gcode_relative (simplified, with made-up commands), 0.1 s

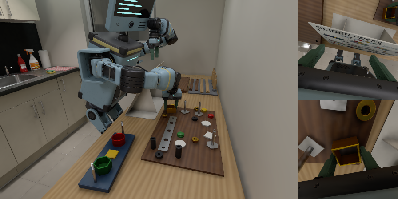R 440 -120 37, -7 20 -98, -95 -33 0, 55. L 289 76 312, 0 0 -100, 0 -100 0, 110. Base. Camera 583 -1018 478, -28 88 -39, 96 29 -3

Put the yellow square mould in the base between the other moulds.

T1 G91 G1 X0.0 Y0.0 Z-1.0 A0.0 B0.0 C0.0 S48.4
